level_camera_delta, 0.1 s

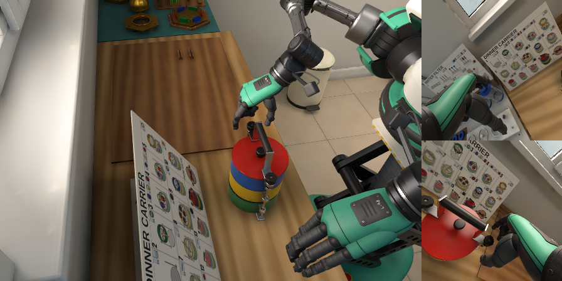R 123 614 618, 1 100 -1, -99 0 -17, 45, tips 15 7 124, 15 91 126, 6 43 74, -10 40 66, -21 40 60. L 194 487 232, 0 100 0, 98 0 18, 96, tips 15 12 123, 21 -106 124, 4 -106 125, -13 -107 122, -28 -104 102. Base. Camera 802, 2 74 67, 100 -2 0

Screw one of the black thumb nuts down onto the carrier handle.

R500500500500500500485t500512500i500489500m500500500l501500499 L500500500 B500500500
